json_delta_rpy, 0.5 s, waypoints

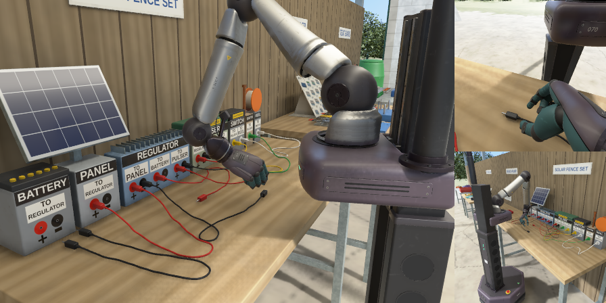R 274 -156 66, -15 -57 -81, -97 26 0, 14, tips 15 26 124, 15 68 126, 6 44 74, -10 40 66, -21 39 60. Base. Camera 174 799 425, 18 -94 -27, -98 -19 0

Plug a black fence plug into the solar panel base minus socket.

{"arm": {"position": {"x": -14.8, "y": -37.8, "z": -31.2}, "rotation": {"roll": 12.3, "pitch": -3.0, "yaw": -3.7}, "thumb": {"thumb_x": 0.0, "thumb_y": 0.1, "thumb_z": 0.0}, "index": {"index_x": -0.2, "index_y": 0.2, "index_z": -0.5}, "middle": {"middle_x": 0.4, "middle_y": 0.2, "middle_z": -0.7}, "ring": {"ring_x": -0.1, "ring_y": 0.0, "ring_z": -0.1}, "little": {"little_x": 0.3, "little_y": 0.0, "little_z": 0.0}}, "base": {"forward": 0.1, "left": 0.0, "turn_left": 0.0}}
